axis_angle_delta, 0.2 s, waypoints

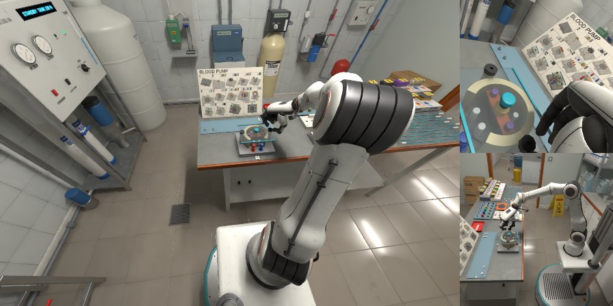R 630 -148 104, 3 3 -100, 82 57 5, 14, tips 24 41 155, 24 92 156, 9 62 105, -14 57 94, -30 55 85. Base. Camera 19 147 671, 63 -7 -77, -11 -99 0

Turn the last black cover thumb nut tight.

position: -1.5 1.9 0.1; rotation: 0.03 -0.95 -0.31 0.5; gripper: 1.4; thumb: 0.1 0.1 0.0; index: 0.0 -0.1 0.0; middle: 0.0 0.0 0.0; ring: 0.0 0.0 0.0; little: 0.0 0.1 0.0
base: 0.0 0.0 0.0
